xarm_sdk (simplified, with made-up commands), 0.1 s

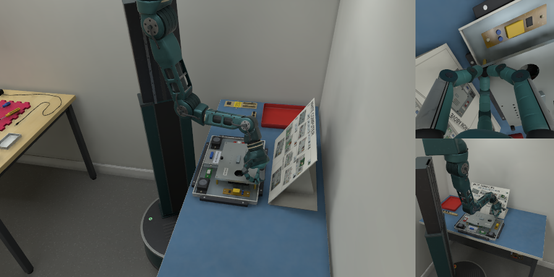R 386 261 70, 0 0 -100, -99 -12 0, 8, tips 0 -13 152, 11 6 151, -10 6 151. Base. Camera 1258 -176 1043, -76 21 -62, 30 95 -5
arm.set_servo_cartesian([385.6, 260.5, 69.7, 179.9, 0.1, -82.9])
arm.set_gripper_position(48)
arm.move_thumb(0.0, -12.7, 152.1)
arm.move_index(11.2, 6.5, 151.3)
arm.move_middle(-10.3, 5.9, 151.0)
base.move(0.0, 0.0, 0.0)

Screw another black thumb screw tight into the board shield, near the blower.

arm.set_servo_cartesian([385.7, 261.6, 69.7, 179.8, 0.0, -112.2])
arm.set_gripper_position(3)
arm.move_thumb(0.0, -3.3, 148.1)
arm.move_index(1.3, 0.5, 146.3)
arm.move_middle(-1.7, 1.0, 146.7)
